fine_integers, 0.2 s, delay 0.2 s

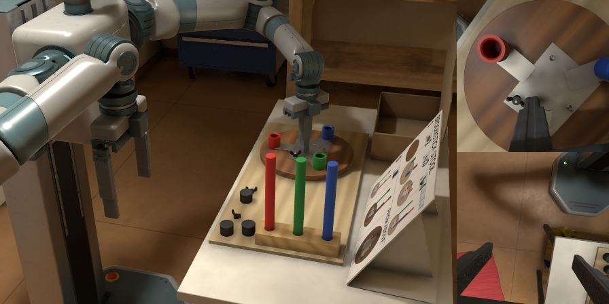R 331 -389 330, 0 0 -100, 2 100 0, 128. L 547 317 63, 0 0 -100, 67 74 0, 0. Base. Camera 776 -1236 944, -25 83 -50, 96 27 -2
33129,-38904,32983,380,31387,65,12800,54694,31745,6251,11259,29327,-55,0,0,0,0

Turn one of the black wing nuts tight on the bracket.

33105,-38946,32976,378,31386,74,12800,52549,27621,6243,11232,29308,7,0,8,-2,-3
